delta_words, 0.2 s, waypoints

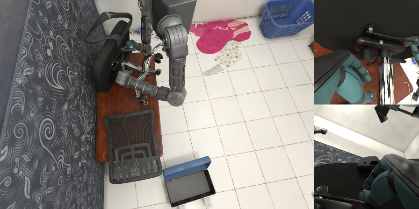R -241 1156 862, -90 -8 -42, 9 -100 -1, 0, tips 15 36 125, 16 57 126, 7 44 66, -10 42 58. L -190 1173 676, 53 62 58, 82 -55 -17, 22, tips 15 -29 124, 21 -66 126, 4 -66 125, -12 -66 122. Base. Camera 1839, 1 94 34, 100 -1 0

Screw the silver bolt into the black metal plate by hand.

R left 1 away 1 tipaway 0 open 5t500495500i500504500m500500500r500500500 L right 0t500500500i500500500m500500499r500501500 B500500500
